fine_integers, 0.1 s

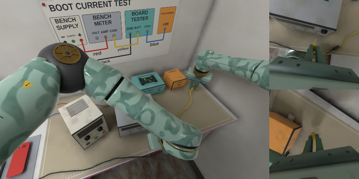R 617 -389 878, 14 -11 -99, -55 -83 1, 11. L 337 -112 901, 40 8 -91, 17 -99 -1, 11. Base. Head -5 46. Camera 145 -7 1378, 69 -6 -72, -9 -100 0
61677,-38883,87839,29380,-8854,2479,1075,33715,-11150,90139,-30163,-2490,-6494,1063,0,0,0,-887,8014

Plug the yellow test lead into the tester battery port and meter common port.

61664,-38865,87877,29380,-8862,2480,33,33904,-11077,89678,-30159,-2506,-6494,2,4,9,-4,-909,8024
